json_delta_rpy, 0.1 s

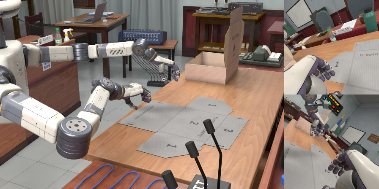R 586 2 145, 42 30 -85, 75 42 52, 36, tips 15 21 124, 21 73 125, 4 72 125, -12 73 122, -27 75 109. L 782 262 151, 22 -19 -96, -97 0 -23, 36, tips 15 -21 124, 21 -73 125, 4 -72 125, -12 -73 122, -27 -75 109. Camera 400 -1350 695, 14 93 -35, 99 -15 -1

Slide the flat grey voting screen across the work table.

{"right": {"position": {"x": 1.1, "y": 10.9, "z": -10.2}, "rotation": {"roll": 0.6, "pitch": -0.6, "yaw": 0.4}}, "left": {"position": {"x": 8.0, "y": 15.4, "z": -11.0}, "rotation": {"roll": -0.4, "pitch": -0.6, "yaw": 0.0}}}
